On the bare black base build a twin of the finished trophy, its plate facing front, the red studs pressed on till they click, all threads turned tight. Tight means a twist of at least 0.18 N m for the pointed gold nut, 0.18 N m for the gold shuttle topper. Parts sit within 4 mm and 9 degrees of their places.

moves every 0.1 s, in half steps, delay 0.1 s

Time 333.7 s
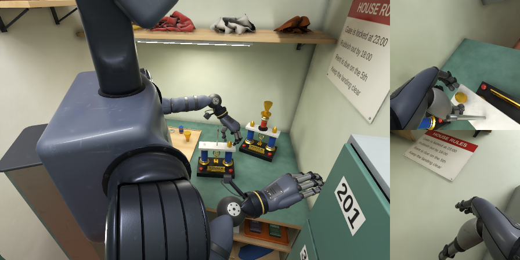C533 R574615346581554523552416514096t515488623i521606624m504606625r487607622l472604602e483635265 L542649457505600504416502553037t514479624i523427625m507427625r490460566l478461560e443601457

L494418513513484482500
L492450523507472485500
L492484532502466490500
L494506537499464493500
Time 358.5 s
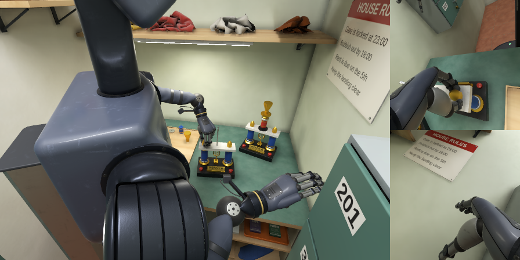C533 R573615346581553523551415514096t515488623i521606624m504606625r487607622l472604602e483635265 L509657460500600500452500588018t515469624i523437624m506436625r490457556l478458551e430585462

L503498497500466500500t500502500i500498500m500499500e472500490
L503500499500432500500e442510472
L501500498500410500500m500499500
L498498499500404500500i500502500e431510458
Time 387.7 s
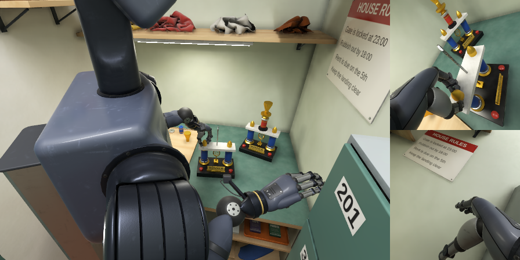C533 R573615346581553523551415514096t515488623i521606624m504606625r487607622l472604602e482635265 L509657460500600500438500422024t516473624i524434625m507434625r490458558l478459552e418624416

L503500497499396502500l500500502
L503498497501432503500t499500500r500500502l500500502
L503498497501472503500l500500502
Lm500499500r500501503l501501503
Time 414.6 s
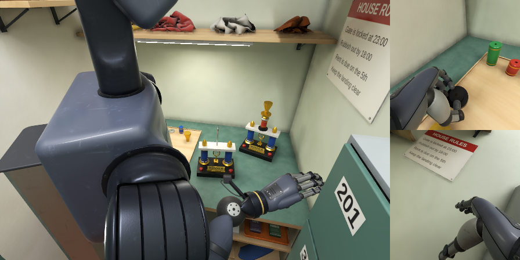C533 R574615346581553523551415514096t515488623i521606624m504606625r487607622l472604602e482635265 L393684509529590533574500433016t517475607i517433608m506456566r490459559l479460554e422630401

L505476498500502500500
L515450496500506500500
L539436487500516500500
L563436478499526497500i501504498r500499500
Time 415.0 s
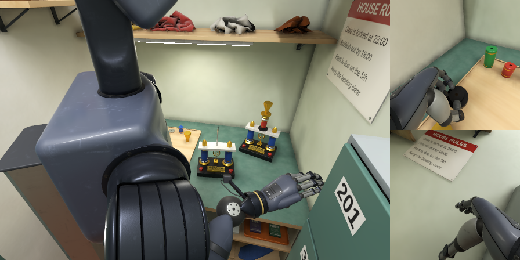C533 R573615346581553523551415514096t515488623i521606624m504606625r487607622l472604602e482635265 L397675508530590531571501429016t517475607i517433608m506456566r490459559l479460554e421629397

L578438473499532497500
L584442474501534498500t500498498m500500499r500499499l500499499
L589446472500534500500t500497498i501505498m500499498r500499498l500499498
L589446472500536500500t500496498m500499498
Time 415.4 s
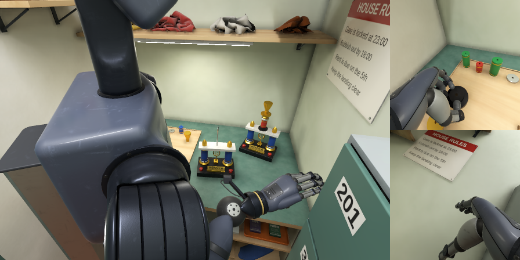C533 R573615346581553523551415514096t515488623i521606624m504606625r487607622l472604602e482635265 L415662502537590523552500415016t517475606i518433608m506456565r490458558l478459553e417628390

L587444471499536497500i501506497m500499498r500499498e487492485
L587444471499536497500t500495498i501507497l500500499
L589444472501536498500
L589444472501536498500t499495498
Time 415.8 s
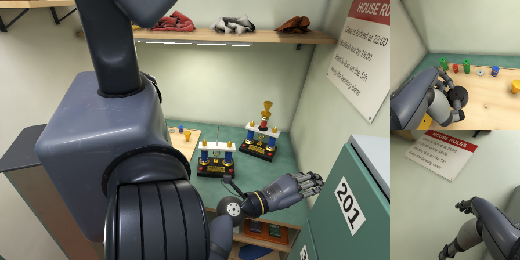C533 R574615346581553523551415514096t515488623i521606624m504606625r487607622l472604602e482635265 L434650495542590513528501404016t517475607i517433608m506455563r490457556l478459551e415627387

L588444474499536497500
L588444474498536499500
L588444474498536499500
L589444472499536497500
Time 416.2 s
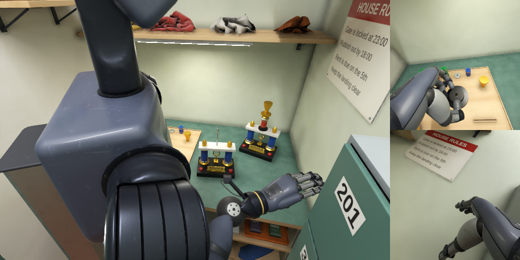C533 R573615346581553523551415514096t515488623i521606624m504606625r487607622l472604602e482635265 L453638489544590501502500400016t517475607i517433608m506455563r490457556l478459551e411624392

L589444472501536498500
L587444473501536498500
L587444473498534499500
L589444472498534499500
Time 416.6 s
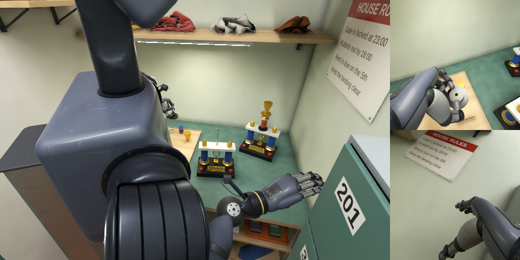C533 R573615346581553523551415514096t515488623i521606624m504606625r487607622l472604602e482635265 L472626482543590490476500403016t517475607i517433608m506455563r490457556l478459551e410622403

L589444472501534498500
L589444472501536498500
L587446473500536500500
L587444473498534499500
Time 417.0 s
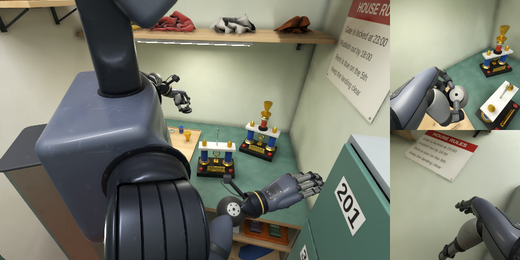C533 R574615346581553523551415514096t515488623i521606624m504606625r487607622l472604602e482635265 L491614476539590479452500412016t517475607i517433608m506455563r490457556l478459551e413619420

L589444472498534499500
L589444472501534498500
L587446473501534498500
L581448475499532497500
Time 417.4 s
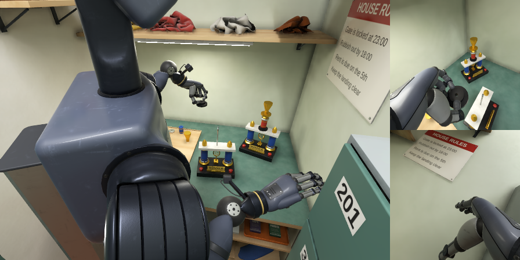C533 R574615346581553523551415514096t515488623i521606624m504606625r487607622l472604602e482635265 L510602469532590470431500428016t517475607i517433608m506455563r490457556l478459551e422611440

L562460479499524497500
L541472486501516498500
L523484493501508498500
L511492496500504500500t499497498i500505499m500500499
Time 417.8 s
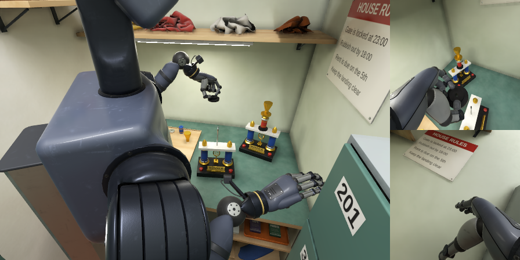C533 R574615346581553523552416514096t515488623i521606624m504606625r487607622l472604602e482635265 L520596466528590466422501438016t517475607i517433608m506455563r490457556l478459551e428604450

L505496498t499499498i500503499m500501500
Lm500501502r500501501l501500501
L500500500r500501502
Lm500500502l501501502
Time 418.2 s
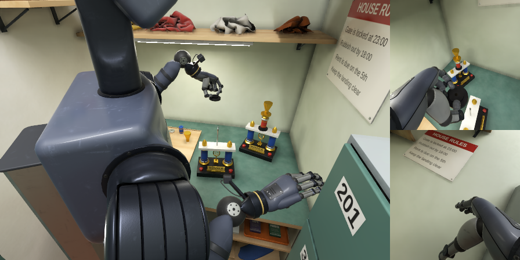C533 R574615346581553523552416514096t515488623i521606624m504606625r487607622l472604602e482635265 L521595466528590465421500438016t517475606i517433608m506456564r490458557l478459552e429604451

hold
R500508500e503508497 L500508500e501512498
R500520500e503520497 L500520500e501524498
R500534500e501534498 L500534500e499536497
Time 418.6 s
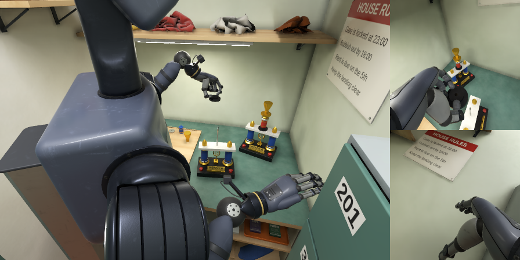C533 R573617346581553523551415514096t515488623i521606624m504606625r487607622l472604602e483637264 L521598465528590465421500438016t517475606i517433608m506456565r490458558l479460553e429606450

R500546500e499540497 L500546500e497544497
R500554500e496542498 L500552500e496548494
R500546500e498542499 L500546500e497546497
R500540500e500542500 L500540500e500542500
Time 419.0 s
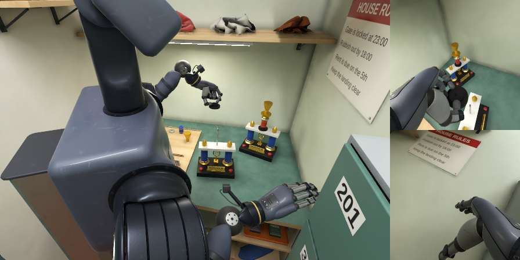C533 R574627346581553523551415514096t515488623i521606624m504606625r487607622l472604602e482646264 L521608466528590465421500438016t517475606i517433608m506456565r490458558l479460553e428616449

R500542500e500542500 L500540500e500542500
R500542500e500542500 L500542500e498542499
R500542500e500542500 L500542500e498542499
R500540500e500542500 L500540500e500542500
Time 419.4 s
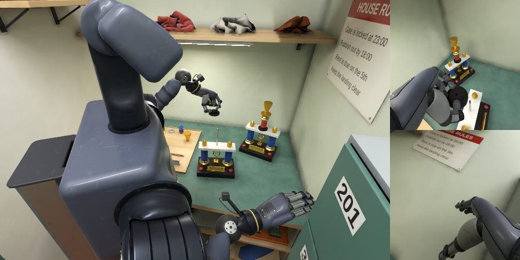C533 R574636346581553523551415514096t515488623i521606624m504606625r487607622l472604602e482655264 L521617466528590465421500438016t517475606i517433608m506456565r490458558l479460553e428625449

R499540497e500542500 L501540498e500542500
R501540498e500542500 L501540498e500542500
R500534500e502542501 L500534500e501538503
R500522500e505536502 L500520500e501528507
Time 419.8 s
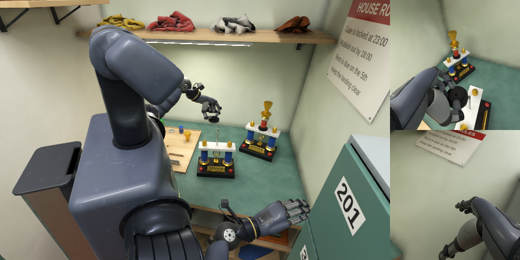C533 R574645346581553523551415514096t515488623i521606624m504606625r487607622l472604602e482664264 L521626465528590465421500438016t517475606i517433608m506456565r490458558l479460553e429634450

hold
hold
hold
hold
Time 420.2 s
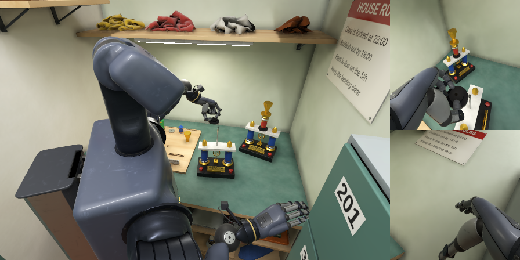C533 R574646346581553523551415514096t515488623i521606624m504606625r487607622l472604602e483666264 L521626465528590465421501438016t517475606i517433608m506456565r490458558l479460553e429635450

L500502500
L502502496
L511504485501500498500
L519506473502500496500
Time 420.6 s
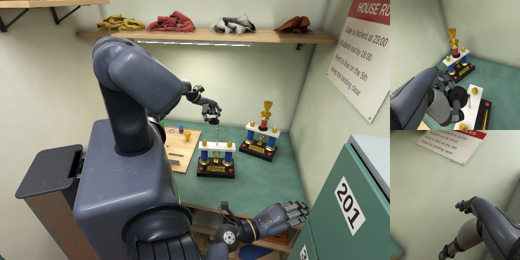C533 R574646346581553523551415514096t515488623i521606624m504606625r487607622l472604602e483666264 L522627464528590465421501438016t517475606i517433608m506456565r490458558l479460553e429635450

L523508469
L520510474501500498500
L511512485
L502512495501500498500t499500500i501504498m500500501
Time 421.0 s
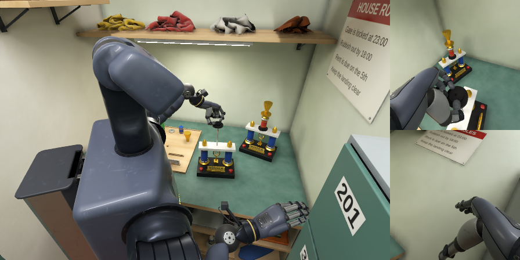C533 R574646346581554523552416514096t515488623i521606624m504606625r487607622l472604602e483666264 L526629459529589466421502438016t517475606i517433608m506456565r490458558l479460553e430637450

L500512500
L500510500
hold
hold
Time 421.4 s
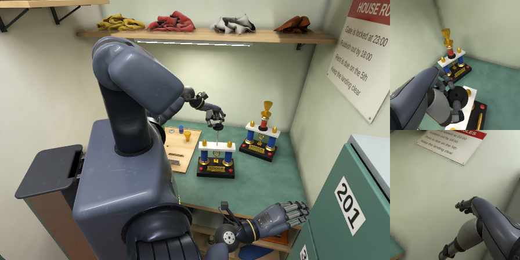C533 R574646346581553523552415514096t515488623i521606624m504606625r487607622l472604602e483666264 L526631459530589467421503438016t516476606i518433607m506456566r490458558l479460553e429638448

hold
L500526500
L500554500
L500574500t500499499
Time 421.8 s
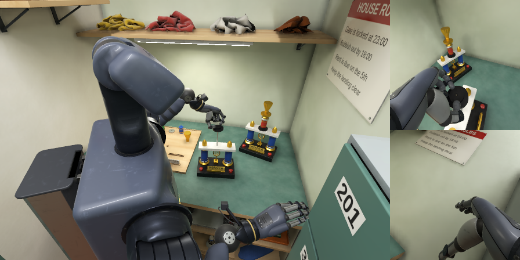C533 R574646346581553523552416514096t515488623i521606624m504606625r487607622l472604602e483666264 L526637459530589466421503438016t516476606i518433607m506456566r490458558l479460553e428641445

L499582497t501499499
L499580497i500502499
L499568497t501498499i500503499
L499548497i500504499m500500499l500499499
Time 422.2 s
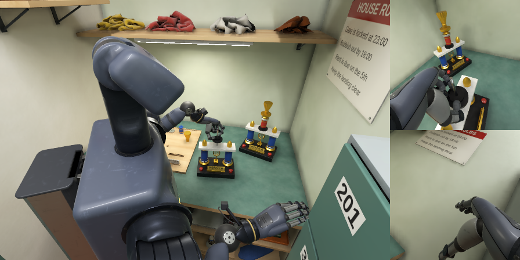C533 R574646346581553523552416514096t515488623i521606624m504606625r487607622l472604602e483666264 L526653459530589466421503438016t517475606i517433607m506456566r490458558l479460553e424647436

L501530498t500497499i501505498m500500498r500499499
L501522498i501506498m500500497r500499498l500499499
L500518500t500498499l500500499
Lt500497499m500499499l500500499
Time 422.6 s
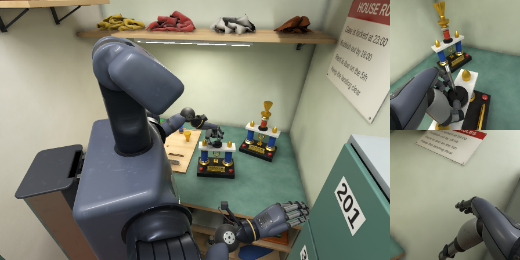C533 R573646346581553523551415514096t515488623i521606624m504606625r487607622l472604602e483666264 L526659459530589466421503438015t517475606i517433608m506456563r490457557l478459552e423648434

L501502498t500498499m500499499
Lt500499499i501505498
Li501504498m500500501
Li501503499
Lt500499500i500501500m500500501
Lt500501500i500499500m500500499
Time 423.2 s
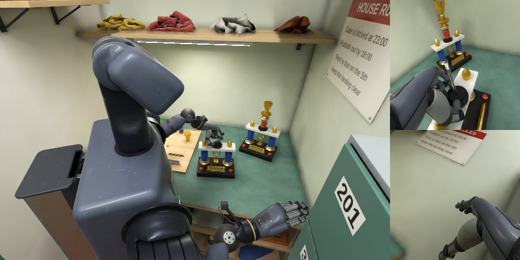C533 R573646346581553523551415514096t515488623i521606624m504606625r487607622l472604602e483666264 L526659459530589466421503438016t517475606i518432608m506455564r490457556l478459551e423648433

Lt499503500i499498500
Lt499504500i499496500
Lt499505500i499495500
Lt499507501i499492500m500501505r500501502l500501501
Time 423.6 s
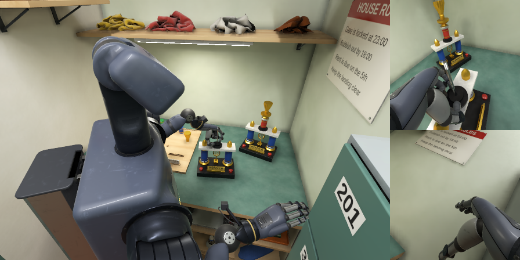C533 R574646346581553523552416514096t515488623i521606624m504606625r487607622l472604602e483666264 L526659459530589466421503438022t516479606i517428608m506455563r490457556l478459551e423648433

Lm500501506r500502506l501502505
Lm500500506r500501505l501501504
Lm500500506
Lm500501505r500500502l500500502
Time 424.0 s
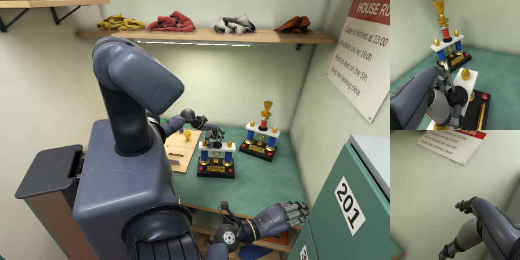C533 R574646346581553523551415514096t515488623i521606624m504606625r487607622l472604602e483666264 L526659459530589466421503438030t515484607i516422608m506456570r490459562l479460555e423648433

L500498500
Lm500500502r500500502l500500502
L500498500r500500502l500500502
hold
L500498500r500501501
L500496500r500501501l501500501
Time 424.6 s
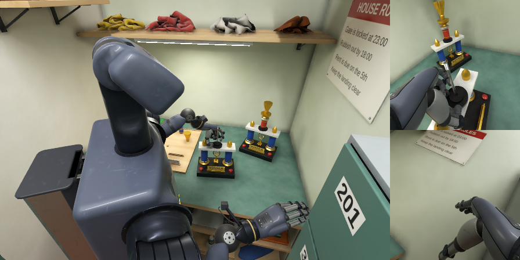C533 R574646346581553523551415514096t515488623i521606624m504606625r487607622l472604602e483666264 L526659459530589467421503438030t515484607i516422608m506456574r490459565l478460559e423648433

L500486500r500501501
L500474500
L500472500
L500476500
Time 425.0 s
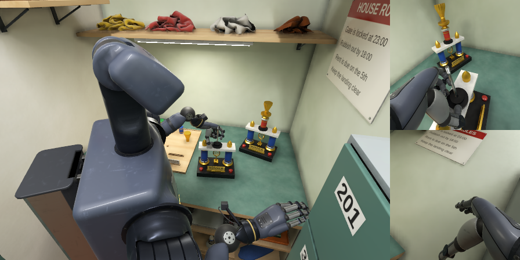C533 R574646346581553523551415514096t515488623i521606624m504606625r487607622l472604602e483666264 L526655459530589467421503438030t515484607i516422608m506456574r490460566l479460559e424647436

L500484500
hold
hold
hold
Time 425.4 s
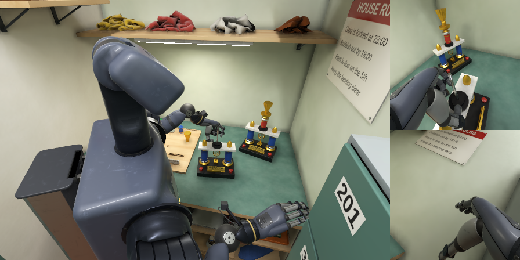C533 R574646346581553523551415514096t515488623i521606624m504606625r487607622l472604602e483666264 L526652459530589467421503438030t515484607i516422608m506456574r490460566l479460559e424646437

Lt501500501i500499502
Lt502504508i500493510m499499512
Lt502513515i502483516m498490532
Lt498522514i505477512m499462546
Lt498522507i507483505m501441535
Lt499513501i506494501m502458515
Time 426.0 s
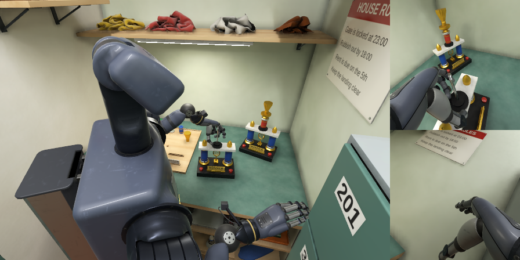C533 R574646346581553523551415514096t515488623i521606624m504606625r487607622l472604602e483666264 L526652459530589467421503438072t516503624i519399624m504432619r490460566l479460559e424646437

Lt500505499i503498500m502476501
Lt500502500m500490500
Lm500493500
hold
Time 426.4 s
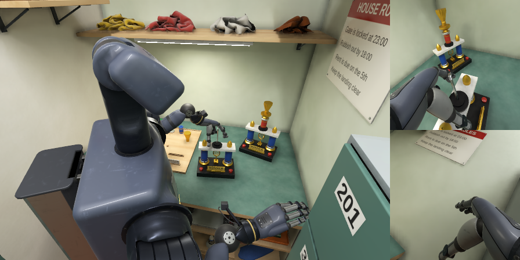C533 R574646346581553523551415514096t515488623i521606624m504606625r487607622l472604602e483666264 L526652459530589467421503438096t515512623i523395624m506395626r490460566l479460559e424646437

hold
L497474503t499492501i500511501m500508500
L490448509499496502500t499484501i500515501m500512500
L469442526500488504500t500485501i500513500m500512500
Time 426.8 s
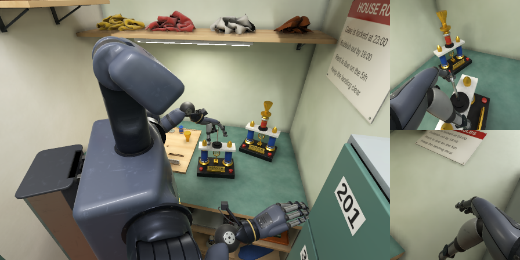C533 R574646346581553523551415514096t515488623i521606624m504606625r487607622l472604602e483666264 L525647460530589467422503437085t515503624i523406626m506401625r490460566l479460559e425644439

L445452545501480507500t500488500i500511500m500512500
L427480560501474512500t500488500i500512500m500512500
L422506568501470512500t500487500i500512500m500512500
L418522571501470512500t500490500i500505500m500512500
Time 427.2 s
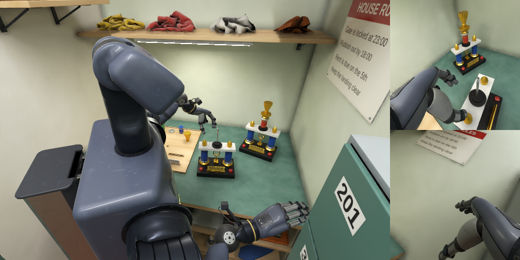C533 R573646346581553523551415514096t515488623i521606624m504606625r487607622l472604602e483666264 L511642472530592473435499424053t515487625i523421625m506417625r490460566l479460559e419642439

L418526571501470512500t500497500i500505500m500505500
L419524569503468512500t500498500m500505500
L419524569503468512500i500502500m500502500
L420524572501470512500t500493499i500504499m500505499r500499498l500500498
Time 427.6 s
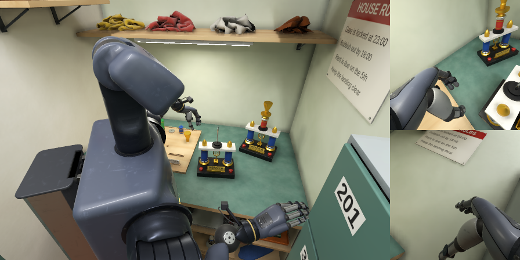C533 R574646346581553523551415514096t515488623i521606624m504606625r487607622l472604602e483666264 L493647488527594481455495411042t515482625i523425626m506425625r490460566l479460559e414642433

L420526572501470512500t500498500i500501500m500502500r499500500l500501500
L419526569502470514500t500501500i500499500m500499500r500500501
L419524569502468514500m500498500
L421524570503468512500m500499500
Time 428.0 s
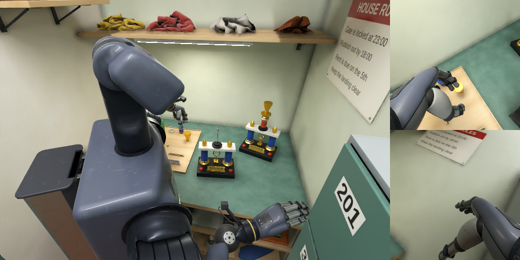C533 R574646346581553523551415514096t515488623i521606624m504606625r487607622l472604602e483666264 L475653503522597487477493403040t515481624i523425625m506425625r490460566l479461559e411641432

L421524570503470512500
L421524570501470512500e491486509
L421524570501470512500e493484515
L421524570503468512500e499486517
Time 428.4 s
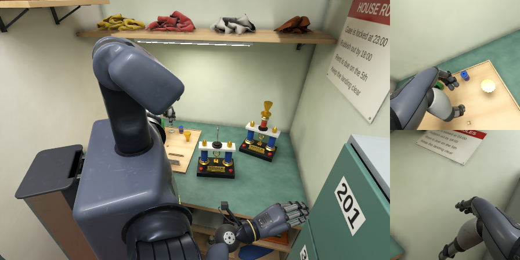C533 R573646346581553523551415514096t515488623i521606624m504606625r487607622l472604602e483666264 L457658519516598492500492400041t515481624i523425625m506425625r490460566l479461559e410639434

L422524572503468512500e504486520
L422524572503470512500e506482525
L423524571503470512500e509480528
L423524571503468512500e514478533
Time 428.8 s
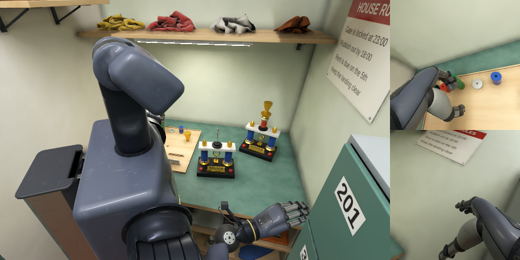C533 R574646346581553523551415514096t515488623i521606624m504606625r487607622l472604602e483666264 L439663534509600496523494403041t515481624i523425625m506425625r490460566l479461559e411635440

L423524571503468512500e519476537
L426530568504472511500e522474538
L436538561504476511500
L458540540503482508500
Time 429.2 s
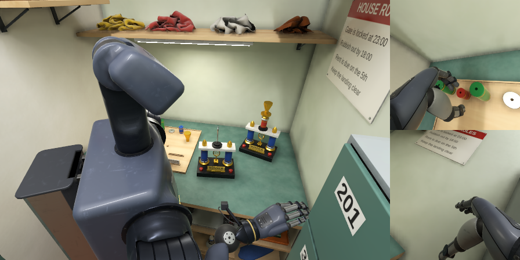C533 R573646346581553523551415514096t515488623i521606624m504606625r487607622l472604602e483666264 L423670548502600499543498410041t515481624i523425625m506425625r490460566l479461559e416629448

L481538518
L495528506
L499514502502498501500
L500504500
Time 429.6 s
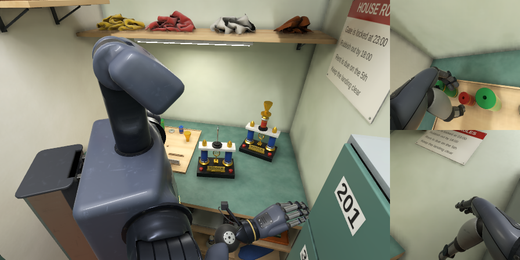C533 R573646346581553523552416514096t515488623i521606624m504606625r487607622l472604602e483666264 L420676551500600500547500412041t515481624i523425625m506425625r490460566l479461559e418629450

hold
hold
hold
L500520500
L500538500
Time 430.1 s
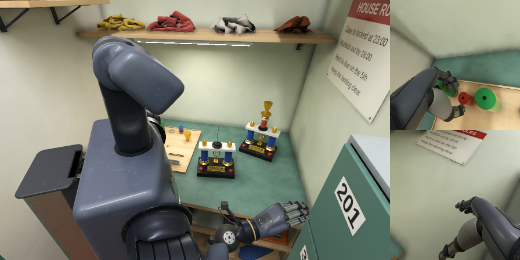C533 R573646346581553523551415514096t515488623i521606624m504606625r487607622l472604602e483666264 L420677551500600500547500412041t515481624i523425625m506425625r490460566l479461559e419629449

L502542501
L502538501
L501530498
L501520498
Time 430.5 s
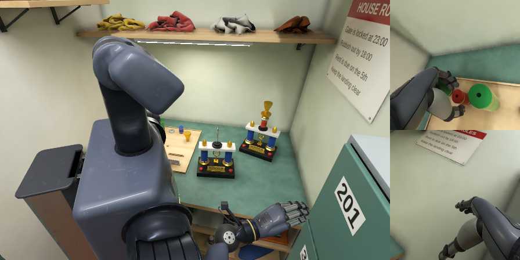C533 R574646346581553523552416514096t515488623i521606624m504606625r487607622l472604602e483666264 L420686551500600500547500412041t515481624i523425625m506425625r490460566l479461559e421631449

L500510500
hold
hold
hold
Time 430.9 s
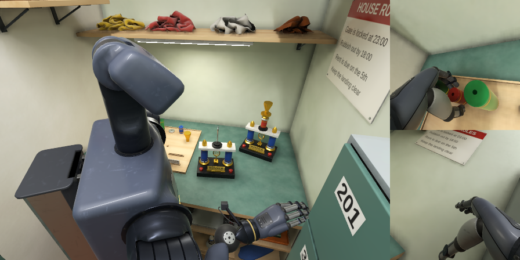C533 R574646346581553523551415514096t515488623i521606624m504606625r487607622l472604602e483666264 L421688551500600500547500412041t515481624i523425625m506425625r490460566l479461559e422632449

hold
Lt500496500i500504500m500504500
Lt500495500m500505500
Lt500495500i500505500m500505500
Lt500496500i500505500m500505500
Lt500496500i500504500m500505500
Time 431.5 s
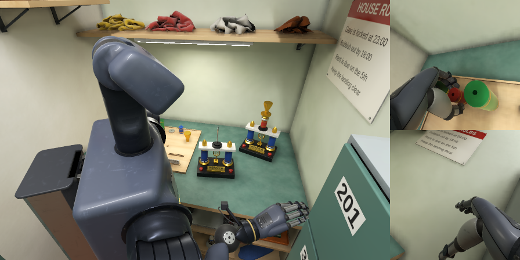C533 R574646346581553523551415514096t515488623i521606624m504606625r487607622l472604602e483666264 L421688551500600500547500412031t515476624i523430625m506431625r490460566l479461559e422632449

Lt500496500i500505500m500505500
Lt500501500i500505500m500501500
Lt500499500i501500500m500501500
Lt501490498i500502499m500504498r500500499l500499499
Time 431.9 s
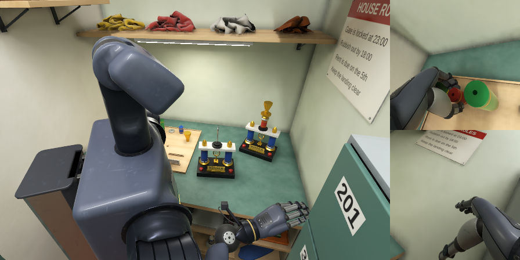C533 R574646346581553523551415514096t515488623i521606624m504606625r487607622l472604602e483666264 L421688551500600500547500412027t515476625i524435626m506434626r490460566l479461559e422632449

Lt502481495i499505498m500508497r500500497l501500498
Lt502480494i498508497m500509496l501500497
L500492500i499509498m500510497r500500497l501500497
L500482500i499509498m499511496r500500497
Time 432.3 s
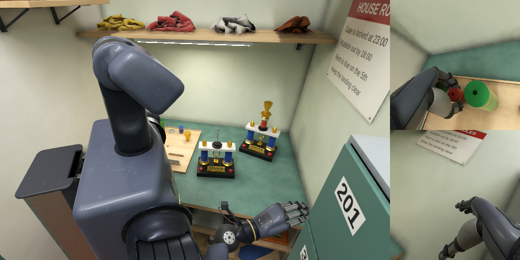C533 R574646346581553523551415514096t515488623i521606624m504606625r487607622l472604602e483666264 L420688551500600500547500412023t516472624i524434625m506434625r490460563l479461557e421632449

L500468500t501481495r500500497l500500498
L500460500t501481494i498509497r500500497l500500498
L501460498t501480494r500500497l500500498
L501466498i499510497r500499497l500499498
